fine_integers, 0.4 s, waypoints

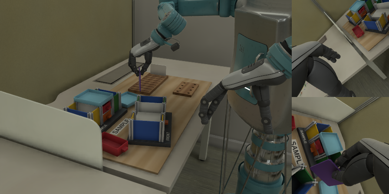R 475 -161 954, 4 -23 -97, 100 -3 5, 0, tips 15 39 124, 24 53 125, 6 53 125. L 329 362 1021, -1 0 -100, -87 50 1, 96, tips 15 12 123, 21 -106 124, 4 -106 125. Base. Camera 561 808 1278, -11 -91 -40, -99 11 2
47494,-16060,95368,21105,20412,-1941,0,1513,3926,12361,2429,5274,12511,606,5308,12506,32876,36201,102108,15677,-27181,-66,9600,1522,1199,12310,2118,-10568,12423,411,-10622,12529,0,0,0

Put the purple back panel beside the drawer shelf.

49746,-8476,93691,22871,18424,-2207,0,1698,5495,11769,2227,4546,12211,553,4612,12176,32865,36180,102152,15672,-27181,-44,9600,1522,1199,12310,2118,-10568,12423,411,-10622,12529,6,6,0
